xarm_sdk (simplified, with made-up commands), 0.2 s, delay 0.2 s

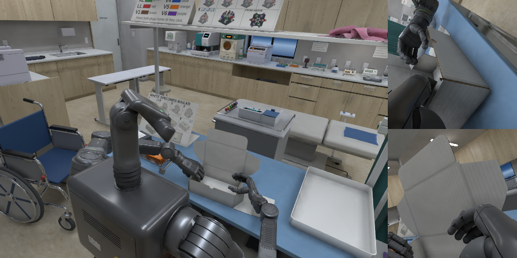R 532 -80 90, 2 96 -29, 87 12 47, 44, tips 15 18 124, 21 76 125, 4 76 125, -12 77 122, -23 80 108. L 504 118 30, 45 -2 -89, -8 99 -7, 31, tips 15 -24 124, 21 -70 125, 4 -70 125, -13 -71 122, -28 -72 109. Base. Camera -287 -373 788, 75 48 -45, 56 -83 4
right.set_servo_cartesian([531.5, -80.5, 89.5, 121.2, -56.3, 151.8])
right.set_gripper_position(386)
right.move_thumb(14.7, 17.8, 124.2)
right.move_index(21.0, 76.4, 125.1)
right.move_middle(3.9, 76.4, 125.5)
right.move_ring(-12.3, 77.3, 121.6)
right.move_little(-22.6, 79.6, 108.2)
left.set_servo_cartesian([504.1, 118.2, 30.4, -175.8, 26.2, -173.7])
left.set_gripper_position(275)
left.move_thumb(15.0, -23.8, 124.2)
left.move_index(21.1, -70.0, 125.3)
left.move_middle(3.7, -69.9, 125.4)
left.move_ring(-12.8, -70.9, 121.7)
left.move_little(-27.5, -72.4, 109.2)
base.move(0.0, 0.0, 0.0)

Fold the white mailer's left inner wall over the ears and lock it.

right.set_servo_cartesian([530.0, -78.7, 78.9, 120.3, -57.3, 152.3])
right.set_gripper_position(418)
right.move_thumb(11.7, 14.5, 124.1)
right.move_index(20.9, 76.2, 125.9)
right.move_ring(-12.7, 76.4, 121.6)
right.move_little(-29.1, 78.2, 109.1)
left.set_servo_cartesian([502.3, 119.0, 25.9, -177.9, 8.6, -176.3])
left.set_gripper_position(202)
left.move_thumb(15.2, -27.5, 124.5)
left.move_index(21.1, -66.9, 125.2)
left.move_middle(3.7, -66.2, 124.9)
left.move_ring(-12.8, -67.9, 121.7)
left.move_little(-27.5, -69.4, 109.1)
base.move(0.1, -0.2, 0.0)
